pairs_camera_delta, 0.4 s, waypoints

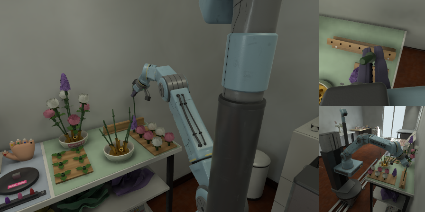R -153 -66 1142, -54 58 61, 56 -29 77, 4. Base. Camera 534, 0 -94 -35

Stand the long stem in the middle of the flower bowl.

position x=+0 y=-47 z=-22 rotation rx=-0.1 ry=-0.6 rz=+0.1 grip=-4 | base forward=+0 left=+0 turn_left=+0.0
